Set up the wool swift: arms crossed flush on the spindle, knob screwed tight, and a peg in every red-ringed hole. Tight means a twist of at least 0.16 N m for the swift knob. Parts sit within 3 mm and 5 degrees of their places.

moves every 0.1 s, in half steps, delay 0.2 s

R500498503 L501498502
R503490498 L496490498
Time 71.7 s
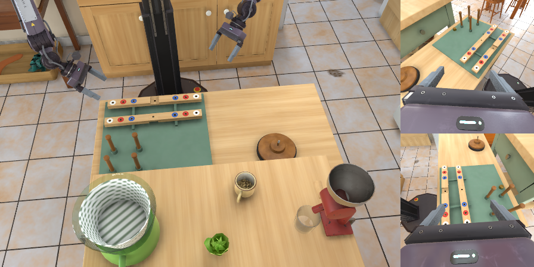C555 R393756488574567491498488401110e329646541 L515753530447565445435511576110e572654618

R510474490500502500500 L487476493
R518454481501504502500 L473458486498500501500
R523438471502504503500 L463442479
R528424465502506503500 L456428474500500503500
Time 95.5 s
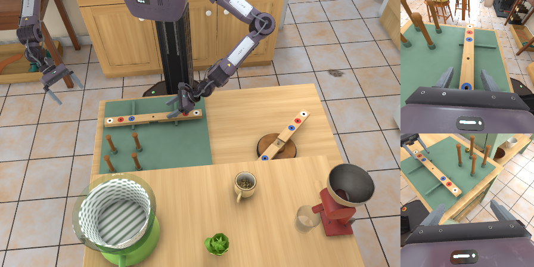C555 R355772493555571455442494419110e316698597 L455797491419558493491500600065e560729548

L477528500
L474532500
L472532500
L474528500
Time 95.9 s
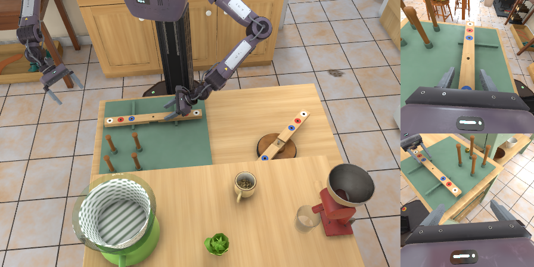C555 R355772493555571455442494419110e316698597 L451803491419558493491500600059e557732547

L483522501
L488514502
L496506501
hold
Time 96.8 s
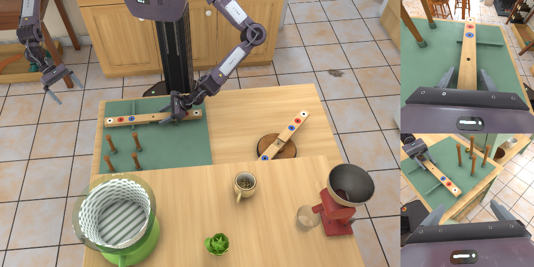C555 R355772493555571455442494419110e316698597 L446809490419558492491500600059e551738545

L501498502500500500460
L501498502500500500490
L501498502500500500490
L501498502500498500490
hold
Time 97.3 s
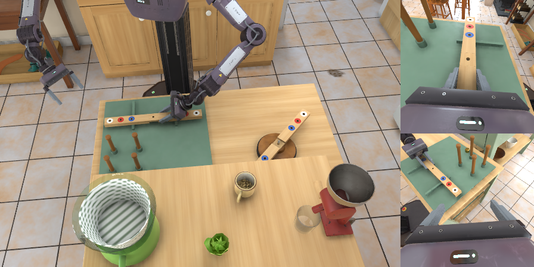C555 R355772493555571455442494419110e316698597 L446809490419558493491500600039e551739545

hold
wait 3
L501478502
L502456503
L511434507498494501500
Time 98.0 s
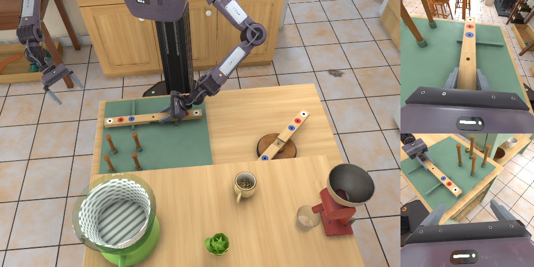C555 R355772493555571455442494419110e316698597 L446809490419558492490500600039e551739545

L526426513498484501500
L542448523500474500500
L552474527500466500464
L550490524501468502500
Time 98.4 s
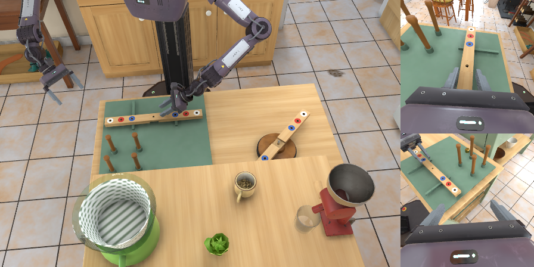C555 R355772493555571455442494419110e316698597 L448797492420559487484501599036e558732548

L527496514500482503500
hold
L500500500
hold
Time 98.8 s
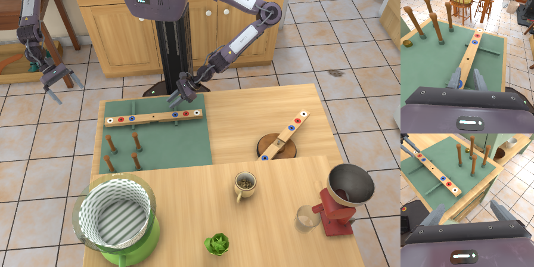C555 R355772493555571455442494419110e316698597 L457793496424558471464500593027e567721556

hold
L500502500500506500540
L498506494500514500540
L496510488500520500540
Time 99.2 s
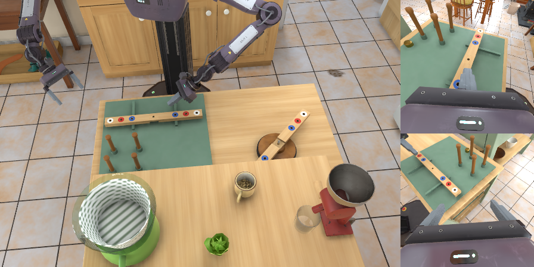C555 R355772493555571455442494419110e316698597 L457793496424558471464500593000e567721556

L496512488500524500540
L497510490500524500540
L498508491500522500533
L499506493500516500500
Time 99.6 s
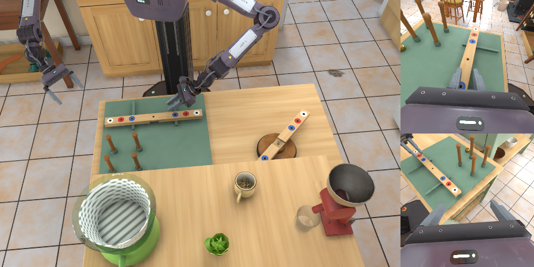C555 R355772493555571455442494419110e316698597 L456795494421558482478500597033e564725553

L499502496500510500500
L500500500
hold
hold
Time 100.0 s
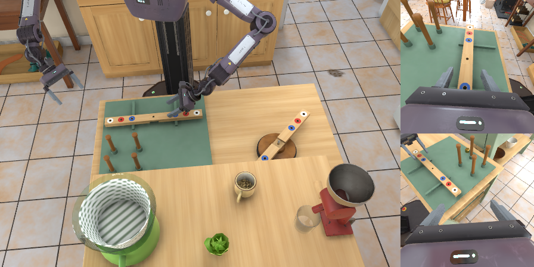C555 R355772493555571455442494419110e316698597 L456797492419558492490500599066e561728549

hold
hold
L493510501500500500494
L482522499
L476530499
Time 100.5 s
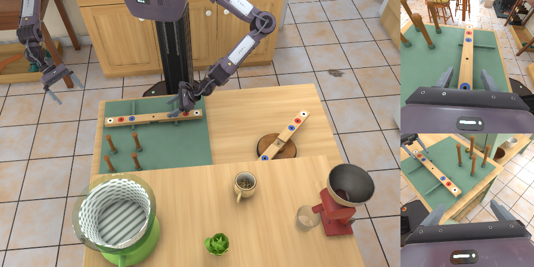C555 R355772493555571455442494419110e316698597 L456797492419558492490500600066e561728549

L473534498499500498500
L473534498
L476530499
L482524499
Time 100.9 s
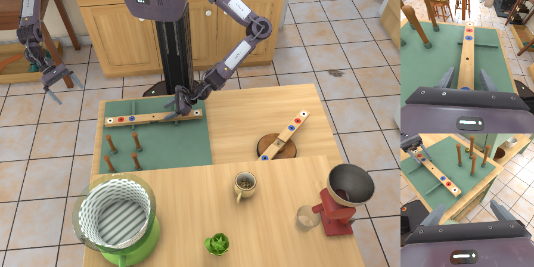C555 R355772493555571455442494419110e316698597 L450803491419558492491500600060e556734547

L490516500
L496506501
hold
hold
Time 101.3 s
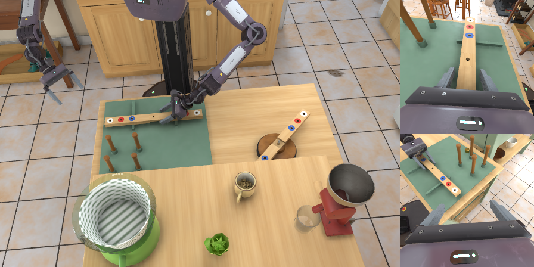C555 R355772493555571455442494419110e316698597 L446809491419558492491500600060e552738545

L501498502500500500460
L501498502500500500460
L501498502500500500460
hold
L501500502500500500460
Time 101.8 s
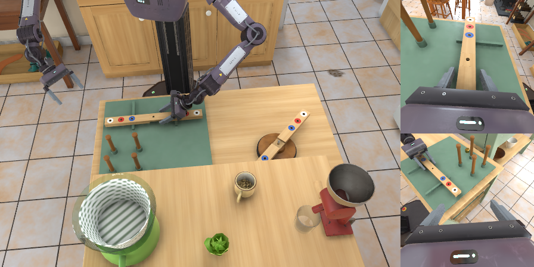C555 R355772493555571455442494419110e316698597 L446809491419558492491500600055e552738545

L501500502500500500490
L501500502500500500490
L501500502500500500490
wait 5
L501482502
L504460502
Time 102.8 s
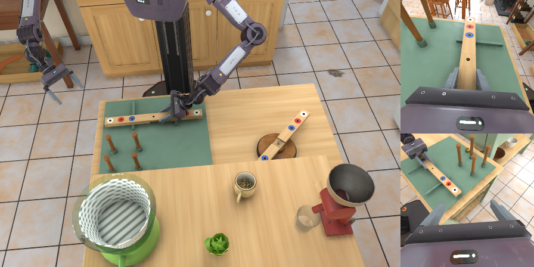C555 R355772493555571455442494419110e316698597 L446809491419559492490500600039e552738545

L510436503498494501500
L519424511500488503500
L535440521500478503500
L548466525498470501500
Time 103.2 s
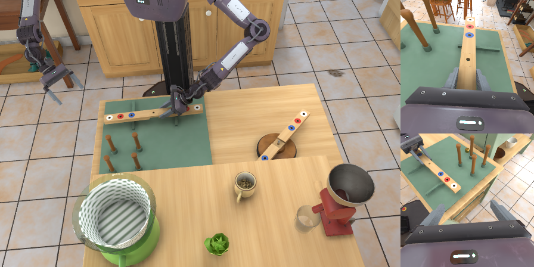C555 R355772492555571455442494419110e316698597 L447800491420559489487500599039e555735546

L555484528500466500500
L554492526501466502500
L553496522500466503500
L553496519498466501500
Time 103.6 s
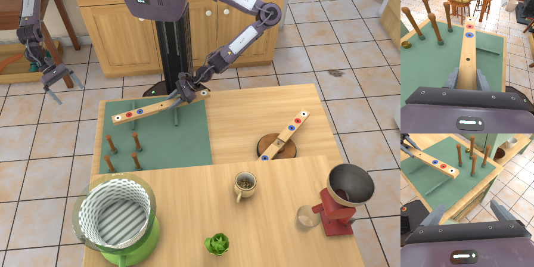C555 R355772493555571455442494419110e316698597 L459793497426559468461500592039e568718557

L555496515500466500500
L556496512500466500500
L556498509498466501500
L558498505498466501500
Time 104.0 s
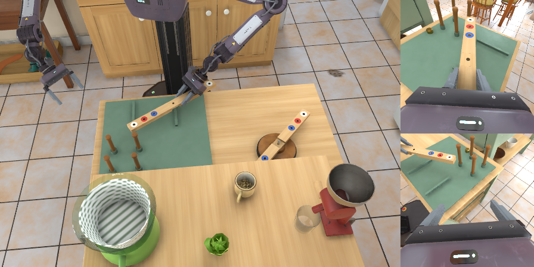C555 R355772493555571455442494419110e316698597 L470792500435559452440500580039e572709559

L558496502500466500500
L557496498500466500500
L557496495497466500500
L559496491497466500500
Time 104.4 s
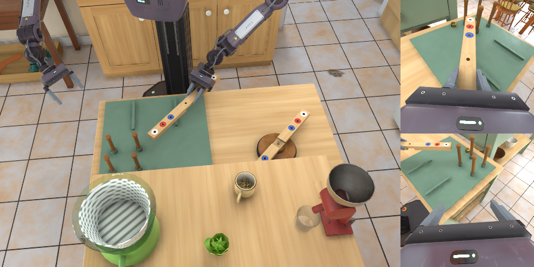C555 R355772493555571455442494419110e316698597 L483792501451559436421500561039e573702559

L560496488500464500500
L559496484500464500500
L558496479498466501500
L558498477498466501500
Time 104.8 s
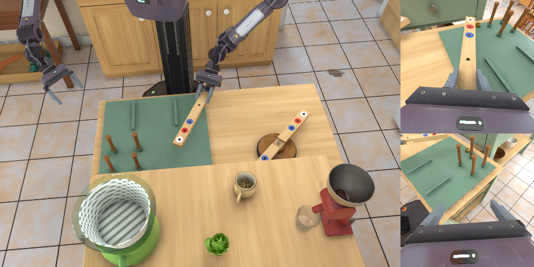C555 R355772493555571455442494419110e316698597 L496792498470559425407500537039e573700559

L560496475499466498500
L559496471499466498500
L561496467498466501500
L561496464498466501500
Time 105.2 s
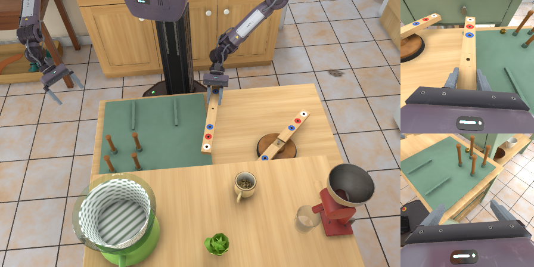C555 R355772493555571455442494419110e316698597 L509791493491559420401501511039e573701560

L560494460499466498500
L558496457499466498500
L559496453497466500500
L560496450497466500500
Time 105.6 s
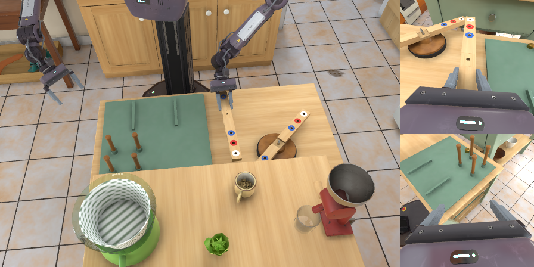C555 R355772493555571455442494419110e316698597 L523791484513559421401501484039e573701559

L559494445500466500500
L559494443500464500500
L559492440497464500500
L559494440497466500500
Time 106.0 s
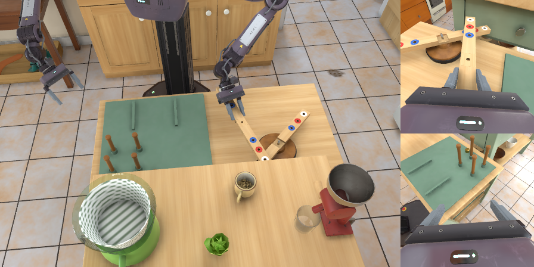C555 R355772493555571455442494419110e316698597 L536791472534559427409501458039e572704559

L558494441499468498500e475586504
L552494446500470500500
L542496456500476500500
L533494464499482498500
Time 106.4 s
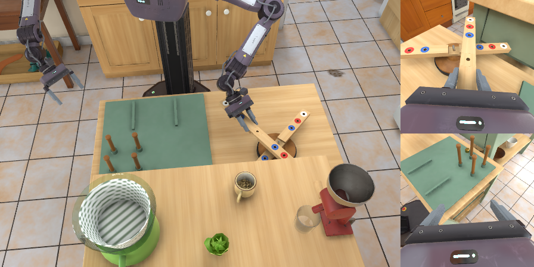C555 R355772493555571455442494419110e316698597 L549791458553559439424500435039e569719559

L521494475499486498500
L512496486499492498500
L505496496499496498500
hold
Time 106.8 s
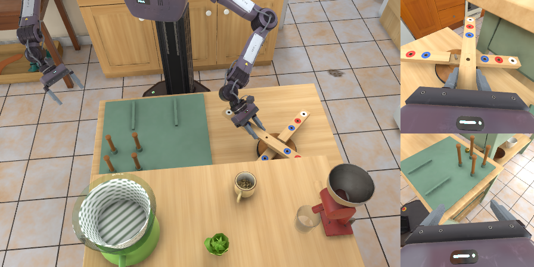C555 R355772493555571455442494419110e316698597 L555790450560559447433501425039e563730556

L500496503
hold
hold
hold
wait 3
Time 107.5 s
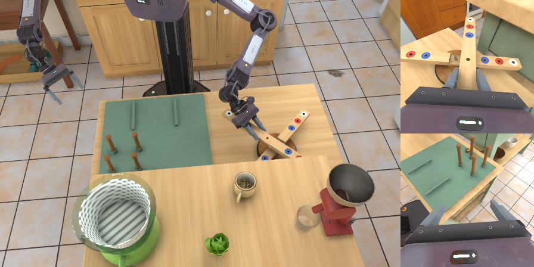C555 R355772493555571455442494419110e316698597 L556790450561559447434501425039e562730555

L500494503
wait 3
L515498503
L532498505
L543498509
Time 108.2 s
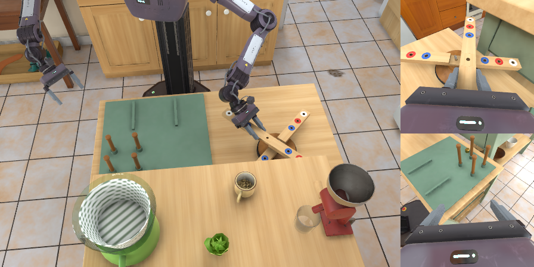C555 R355772493555571455442494419110e316698597 L556790450561559447434501425039e562730556

L546498509
L542500508
L535502505497498500500
L519508505
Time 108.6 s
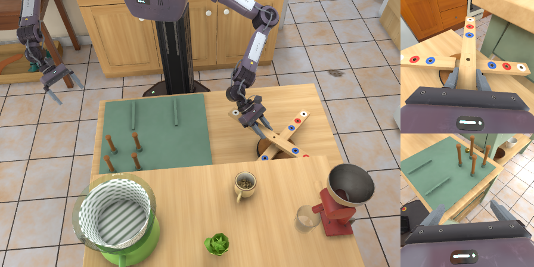C555 R355772493555571455442494419110e316698597 L564791451561559447434501425039e565727558

L508514504499500498500
L500518503
L498516501
L500510503
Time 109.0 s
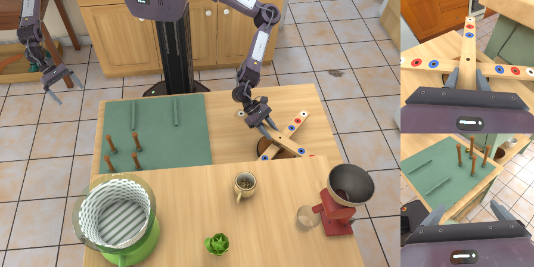C555 R355772493555571455442494419110e316698597 L569793451561559447434500424039e566726559

L500506503
L501502502
L501502502
L500504503498500497500
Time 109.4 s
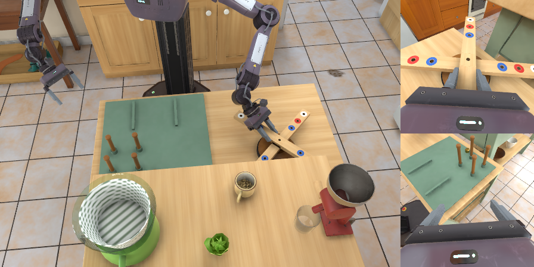C555 R355772493555571455442494419110e316698597 L569797451561558447434500425039e565727558

L499508506496500495500
L499506506496500495500
L500502503
L498502501
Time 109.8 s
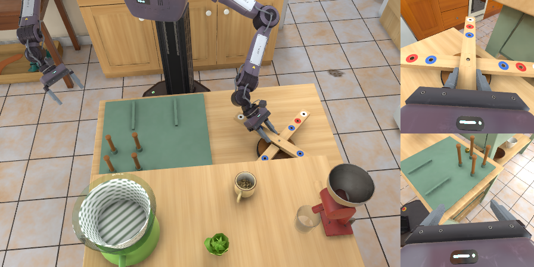C555 R355772493555571455442494419110e316698597 L569799452562557446434501425039e565727557

L496500501
L496500498
hold
L500498497
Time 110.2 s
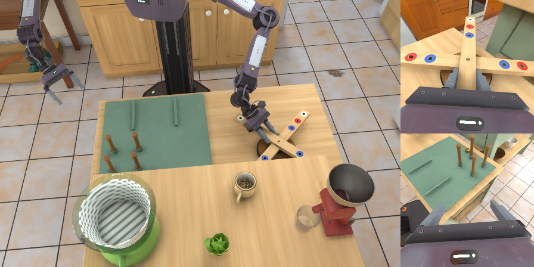C555 R355772493555571455442494419110e316698597 L569800452563556446434501424039e564727556

L503500498500502503500
hold
hold
hold
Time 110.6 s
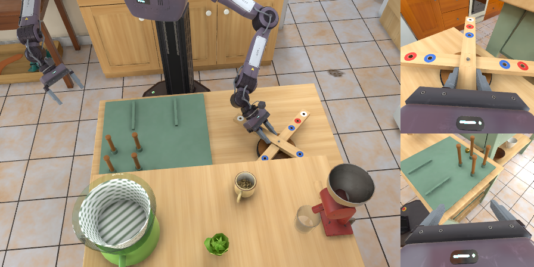C555 R355772493555571455442494419110e316698597 L569800451563556446435500424039e564728556

hold
L502502499
L503504500501500502500
L501504502
L501504502501500502520
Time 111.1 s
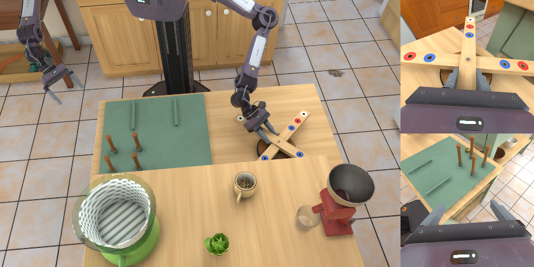C555 R355772493555571455442494419110e316698597 L569800451562557446435500424039e564728556

hold
hold
hold
hold
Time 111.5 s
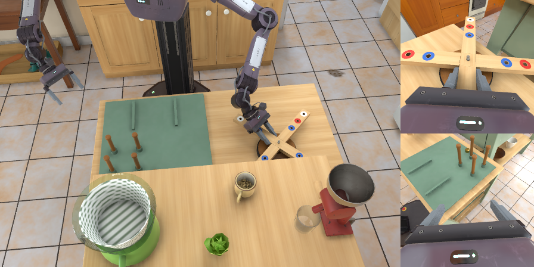C555 R355772493555571455442494419110e316698597 L569802451562559447435501424039e563729556

hold
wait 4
L500500503
hold
hold
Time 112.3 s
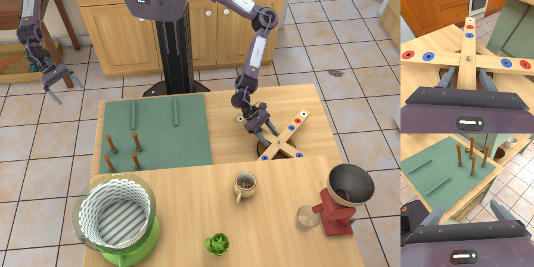C555 R355772493555571455442494419110e316698597 L569802451562558447435501424059e563729556

hold
L495482507
L487464513
L475444517498502501500
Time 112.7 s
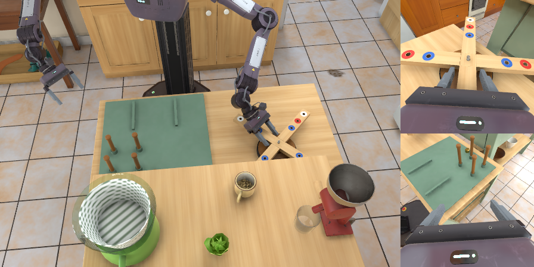C555 R355772493555571455442494419110e316698597 L569802452562558447435501424059e563729556

L461434518500506500496
L435446506501514502500
L412470489501522502500
L400488475501528502500
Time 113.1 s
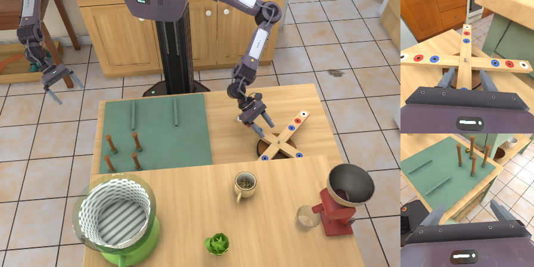C555 R355772493555571455442494419110e316698597 L562790454559558445432500427059e567724560

L395500468502532503500
L395506468502532503500
L394506470501532502500e473528470
L395504468501530502500
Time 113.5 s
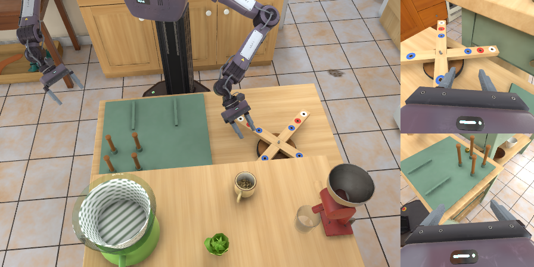C555 R355772493555571455442494419110e316698597 L539788449545560434418500443055e565726556

L397504470501530502500
L397504470501530502500
L395506471501530502500
L396506473503528500500
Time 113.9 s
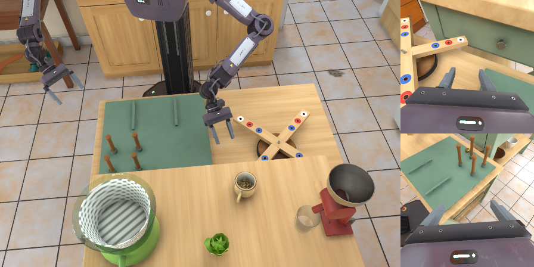C555 R355772493555571455442494419110e316698597 L516789441529562427407500464055e559732549

L396504473503528500500
L396504473501528502500
L396506473502528503500
L396504473504528502500
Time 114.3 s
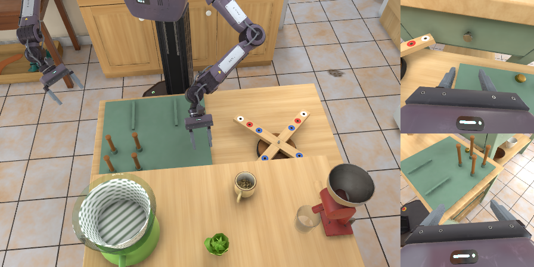C555 R355772493555571455442494419110e316698597 L492791435512563423401501485055e549737541

L398504474503528500500e439522465
L398504474503526500500
L399504473503526500500
L403504475501524502500
